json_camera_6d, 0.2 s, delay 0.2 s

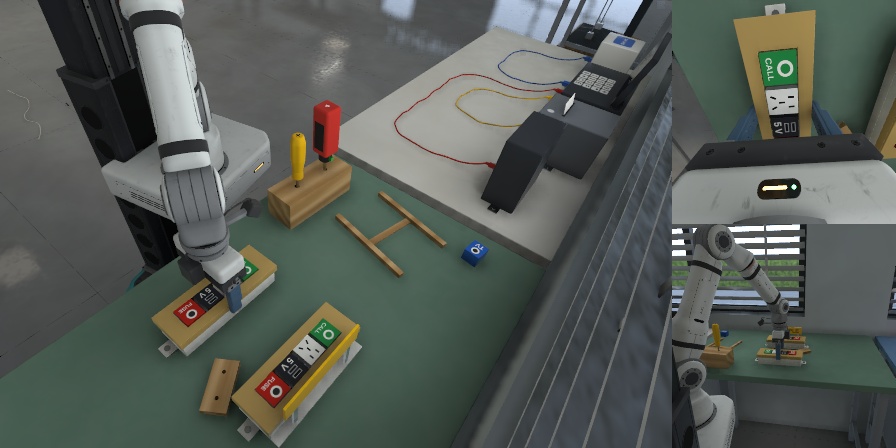R -201 115 682, -7 68 73, 77 50 -39, 73. Camera 631, 7 -69 -72
{"arm": {"position": [-0.201, 0.115, 0.682], "rotation": [0.628, -0.534, 0.566, 0.775, 0.496, -0.392], "gripper": 0.073}}

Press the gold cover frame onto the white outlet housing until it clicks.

{"arm": {"position": [-0.200, 0.113, 0.681], "rotation": [0.628, -0.540, 0.559, 0.775, 0.494, -0.394], "gripper": 0.090}}
